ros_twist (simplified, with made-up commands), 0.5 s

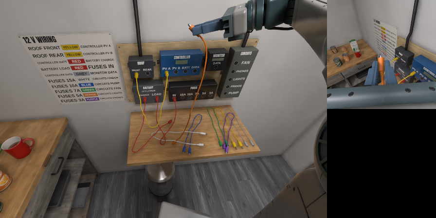R 468 192 1456, 15 93 -33, 99 -16 0, 13. Base. Head 15 43. Camera 4 171 1577, 71 18 -68, 25 -97 0

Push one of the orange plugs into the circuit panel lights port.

twist: {linear: {x: 0.001, y: -0.013, z: 0.136}, angular: {x: 0.11, y: -0.02, z: -0.26}}
gripper: {position: 0.000}
cmd_vel: {linear: {x: 0.000, y: 0.000}, angular: {z: 0.000}}
head: {pan: 0.00, tilt: 0.00}
